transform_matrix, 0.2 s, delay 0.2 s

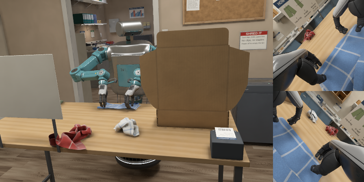R 511 -78 30, 4 0 -100, 99 13 4, 29, tips 15 25 125, 21 69 125, 4 69 126. L 521 114 30, 3 -1 -100, -96 28 -3, 30, tips 15 -24 125, 21 -70 126, 4 -70 125. Base. Camera 1922 568 536, -93 -27 -27, -26 96 -7
right matrix: -0.132 0.991 0.037 0.511 0.991 0.132 0.003 -0.078 -0.002 0.037 -0.999 0.030; gripper: 0.029; thumb: 0.015 0.025 0.125; index: 0.021 0.069 0.125; middle: 0.004 0.069 0.126
left matrix: -0.278 -0.960 0.026 0.521 -0.961 0.278 -0.012 0.114 0.004 -0.028 -1.000 0.030; gripper: 0.030; thumb: 0.015 -0.024 0.125; index: 0.021 -0.070 0.126; middle: 0.004 -0.070 0.125
base: 0.000 0.000 0.000

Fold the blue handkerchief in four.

right matrix: -0.132 0.990 0.039 0.510 0.991 0.132 0.004 -0.077 -0.001 0.039 -0.999 0.028; index: 0.021 0.068 0.125; middle: 0.004 0.069 0.125
left matrix: -0.278 -0.960 0.028 0.521 -0.961 0.278 -0.013 0.114 0.005 -0.030 -1.000 0.028; gripper: 0.031
